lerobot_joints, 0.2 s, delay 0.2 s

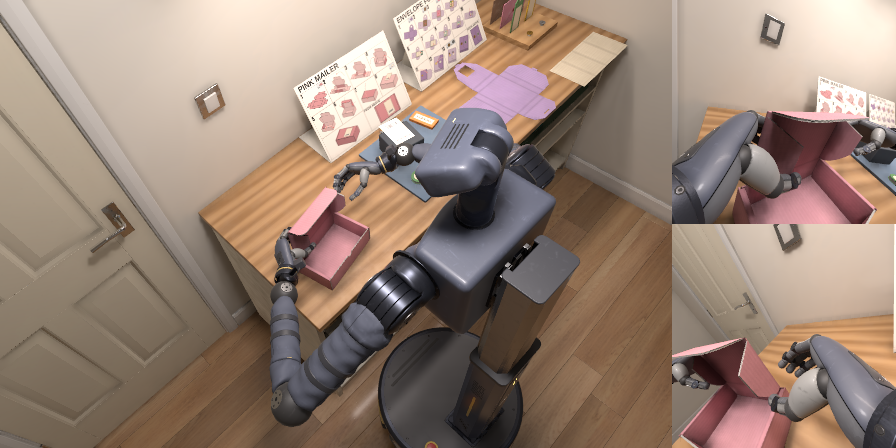R joints 29 40 -47 91 112 -29 -1, 538 -59 953, -16 89 -44, 96 24 13, 40, tips 15 19 124, 21 73 125, 4 74 125, -13 74 122, -28 77 109. L joints 10 54 -38 108 116 -8 -10, 500 143 957, 16 -87 -47, -96 -3 -28, 45, tips 15 -15 124, 21 -78 125, 4 -72 125, -13 -73 122, -28 -76 109. Torso joints 769. Base. Camera -248 535 2184, 48 -33 -82, -68 -73 -11
{"right_j1.pos": 29.4, "right_j2.pos": 40.0, "right_j3.pos": -47.4, "right_j4.pos": 90.6, "right_j5.pos": 112.3, "right_j6.pos": -29.0, "right_j7.pos": -1.5, "right_grip.pos": 42, "right_thumb_x.pos": 14.6, "right_thumb_y.pos": 18.5, "right_thumb_z.pos": 123.8, "right_index_x.pos": 21.3, "right_index_y.pos": 73.5, "right_index_z.pos": 124.9, "right_middle_x.pos": 3.9, "right_middle_y.pos": 74.3, "right_middle_z.pos": 125.3, "right_ring_x.pos": -12.6, "right_ring_y.pos": 74.2, "right_ring_z.pos": 121.8, "right_little_x.pos": -28.1, "right_little_y.pos": 76.7, "right_little_z.pos": 109.4, "left_j1.pos": 9.6, "left_j2.pos": 54.1, "left_j3.pos": -37.7, "left_j4.pos": 107.8, "left_j5.pos": 115.5, "left_j6.pos": -7.6, "left_j7.pos": -10.0, "left_grip.pos": 47, "left_thumb_x.pos": 15.2, "left_thumb_y.pos": -15.0, "left_thumb_z.pos": 124.4, "left_index_x.pos": 21.3, "left_index_y.pos": -78.2, "left_index_z.pos": 125.1, "left_middle_x.pos": 4.2, "left_middle_y.pos": -72.4, "left_middle_z.pos": 125.0, "left_ring_x.pos": -12.5, "left_ring_y.pos": -72.7, "left_ring_z.pos": 121.9, "left_little_x.pos": -27.7, "left_little_y.pos": -76.5, "left_little_z.pos": 109.5, "t1.pos": 769.0, "forward.pos": 0.0, "left.pos": 0.0, "turn_left.pos": 0.0}

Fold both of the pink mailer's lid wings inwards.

{"right_j1.pos": 26.6, "right_j2.pos": 42.7, "right_j3.pos": -40.4, "right_j4.pos": 87.2, "right_j5.pos": 119.0, "right_j6.pos": -36.6, "right_j7.pos": -8.9, "right_grip.pos": 42, "right_thumb_x.pos": 14.7, "right_thumb_y.pos": 18.8, "right_thumb_z.pos": 123.8, "right_index_x.pos": 21.3, "right_index_y.pos": 73.6, "right_index_z.pos": 124.9, "right_middle_x.pos": 4.0, "right_middle_y.pos": 74.2, "right_middle_z.pos": 125.2, "right_ring_x.pos": -12.6, "right_ring_y.pos": 74.7, "right_ring_z.pos": 121.9, "right_little_x.pos": -28.0, "right_little_y.pos": 77.2, "right_little_z.pos": 109.3, "left_j1.pos": -3.4, "left_j2.pos": 53.0, "left_j3.pos": -19.5, "left_j4.pos": 106.5, "left_j5.pos": 123.3, "left_j6.pos": -19.0, "left_j7.pos": -20.2, "left_grip.pos": 37, "left_thumb_x.pos": 15.8, "left_thumb_y.pos": -26.9, "left_thumb_z.pos": 123.0, "left_index_x.pos": 21.2, "left_index_y.pos": -75.8, "left_index_z.pos": 125.4, "left_middle_x.pos": 4.2, "left_middle_y.pos": -71.6, "left_middle_z.pos": 125.2, "left_ring_x.pos": -12.5, "left_ring_y.pos": -71.7, "left_ring_z.pos": 121.9, "left_little_x.pos": -27.5, "left_little_y.pos": -73.0, "left_little_z.pos": 109.5, "t1.pos": 769.4, "forward.pos": 0.0, "left.pos": 0.0, "turn_left.pos": 0.0}
